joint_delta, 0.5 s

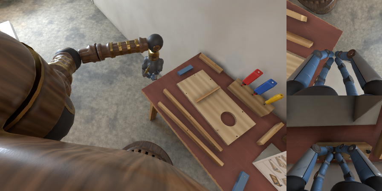R joints 88 62 -86 66 62 -82 -34, 505 -819 63, 0 0 -100, 98 22 0, 17, tips 0 -19 179, 19 0 179, -1 18 179, -19 0 178. L joints 53 58 -97 108 57 -93 8, 603 189 106, 0 0 -100, -66 75 0, 12, tips 0 16 179, 16 0 179, 0 -16 179, -16 0 179. Torso joints 453. Base. Camera 93 23 877, 41 18 -89, 41 -91 0

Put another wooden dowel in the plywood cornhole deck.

R500500500500500500500483t500509500i491500500m501491500r508500500 L500500500500500500500501t500500500i500500500m500500500r499500499 B500500500
